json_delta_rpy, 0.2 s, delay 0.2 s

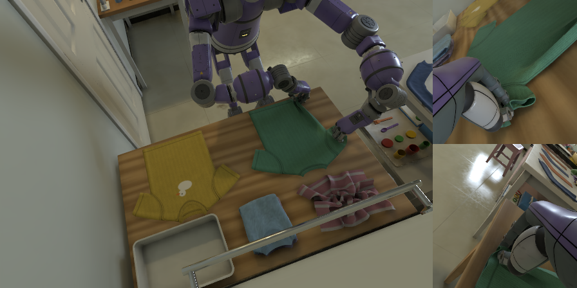R 382 103 14, 0 1 -100, -1 100 1, 0, tips 16 46 120, 19 60 125, 4 58 124, -12 55 122. L 611 174 15, 0 0 -100, 0 100 0, 0, tips 17 -44 121, 20 -58 125, 4 -53 123, -12 -53 122. Base. Camera 966 -359 872, -50 6 -86, 31 94 -11

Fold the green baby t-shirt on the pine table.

{"right": {"position": {"x": -0.3, "y": -0.4, "z": 0.3}, "middle": {"middle_x": 0.1, "middle_y": -1.1, "middle_z": 0.3}}}
